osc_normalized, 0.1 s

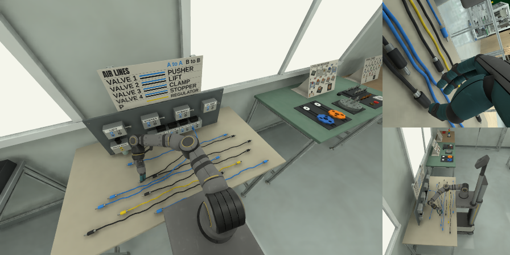R 400 267 45, -11 31 -94, -99 -3 10, 23, tips 13 21 104, 20 57 105, 6 57 105. Base. Camera 14 127 760, 64 -28 -72, -40 -92 0

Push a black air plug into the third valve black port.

[-0.003, -0.001, -0.029, 0.013, -0.005, 0.042, 0.43, 0.000, 0.000, 0.000, 0.000, 0.000, 0.000, 0.000, 0.000, 0.000, 0.000, 0.000, 0.000]
